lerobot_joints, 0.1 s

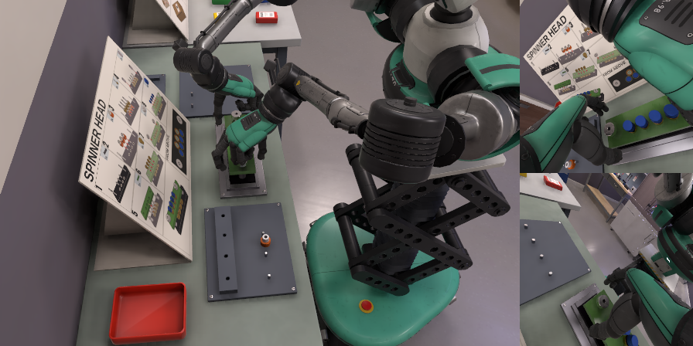R joints 107 13 -105 69 119 -114 -151, 472 -76 79, 0 0 -100, -89 -46 0, 79, tips 15 -1 124, 24 93 125, 6 94 125, -10 40 66, -21 39 60. L joints 127 35 -120 125 63 -74 106, 471 80 80, 2 0 -100, -98 -20 -2, 74, tips 15 -4 124, 23 -93 126, 6 -92 125, -10 -40 66, -21 -39 59. Torso joints 221. Base. Camera 522 783 808, -9 -67 -74, -99 11 2
{"right_j1.pos": 107.0, "right_j2.pos": 13.2, "right_j3.pos": -105.1, "right_j4.pos": 69.1, "right_j5.pos": 119.4, "right_j6.pos": -113.7, "right_j7.pos": -151.4, "right_grip.pos": 83, "right_thumb_x.pos": 15.2, "right_thumb_y.pos": -0.9, "right_thumb_z.pos": 124.4, "right_index_x.pos": 23.6, "right_index_y.pos": 92.7, "right_index_z.pos": 125.4, "right_middle_x.pos": 6.5, "right_middle_y.pos": 94.2, "right_middle_z.pos": 125.0, "right_ring_x.pos": -9.7, "right_ring_y.pos": 40.1, "right_ring_z.pos": 65.9, "right_little_x.pos": -21.4, "right_little_y.pos": 39.0, "right_little_z.pos": 59.8, "left_j1.pos": 127.2, "left_j2.pos": 35.1, "left_j3.pos": -120.1, "left_j4.pos": 124.5, "left_j5.pos": 62.9, "left_j6.pos": -73.5, "left_j7.pos": 106.4, "left_grip.pos": 77, "left_thumb_x.pos": 15.3, "left_thumb_y.pos": -3.6, "left_thumb_z.pos": 124.3, "left_index_x.pos": 23.3, "left_index_y.pos": -93.0, "left_index_z.pos": 125.5, "left_middle_x.pos": 6.3, "left_middle_y.pos": -92.1, "left_middle_z.pos": 125.1, "left_ring_x.pos": -9.6, "left_ring_y.pos": -40.2, "left_ring_z.pos": 65.5, "left_little_x.pos": -21.0, "left_little_y.pos": -38.6, "left_little_z.pos": 59.5, "t1.pos": 220.9, "forward.pos": 0.0, "left.pos": 0.0, "turn_left.pos": 0.0}

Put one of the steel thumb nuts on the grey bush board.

{"right_j1.pos": 105.9, "right_j2.pos": 18.9, "right_j3.pos": -102.1, "right_j4.pos": 68.6, "right_j5.pos": 128.5, "right_j6.pos": -107.4, "right_j7.pos": -128.3, "right_grip.pos": 61, "right_thumb_x.pos": 15.2, "right_thumb_y.pos": 11.1, "right_thumb_z.pos": 124.4, "right_index_x.pos": 23.6, "right_index_y.pos": 80.7, "right_index_z.pos": 125.4, "right_middle_x.pos": 6.5, "right_middle_y.pos": 82.2, "right_middle_z.pos": 125.0, "right_ring_x.pos": -9.8, "right_ring_y.pos": 40.0, "right_ring_z.pos": 65.8, "right_little_x.pos": -20.7, "right_little_y.pos": 39.1, "right_little_z.pos": 59.2, "left_j1.pos": 127.4, "left_j2.pos": 38.2, "left_j3.pos": -120.7, "left_j4.pos": 125.8, "left_j5.pos": 60.9, "left_j6.pos": -68.7, "left_j7.pos": 99.3, "left_grip.pos": 55, "left_thumb_x.pos": 15.3, "left_thumb_y.pos": -16.6, "left_thumb_z.pos": 124.3, "left_index_x.pos": 23.3, "left_index_y.pos": -82.0, "left_index_z.pos": 125.5, "left_middle_x.pos": 6.3, "left_middle_y.pos": -80.1, "left_middle_z.pos": 125.1, "left_ring_x.pos": -9.7, "left_ring_y.pos": -40.2, "left_ring_z.pos": 65.7, "left_little_x.pos": -20.7, "left_little_y.pos": -38.6, "left_little_z.pos": 59.4, "t1.pos": 220.7, "forward.pos": 0.1, "left.pos": 0.0, "turn_left.pos": 0.0}
